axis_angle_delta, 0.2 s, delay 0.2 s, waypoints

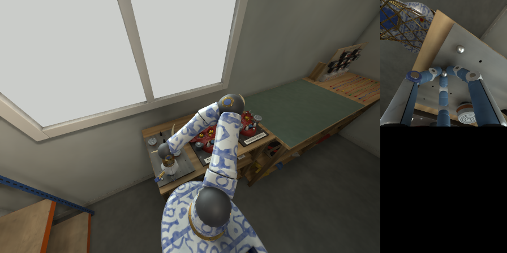R 333 53 880, 1 0 -100, 100 -6 1, 11, tips 0 -13 147, 13 8 147, -11 6 147. Base. Camera 10 112 1611, 60 -34 -72, -49 -87 0

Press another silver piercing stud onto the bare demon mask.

position: 0.0 0.0 1.0; rotation: 0.47 0.87 -0.15 0.9; gripper: 0.0; thumb: 0.0 1.1 -0.5; index: -1.2 -0.7 -0.6; middle: 0.9 -0.5 -0.6
base: 0.0 0.0 0.0
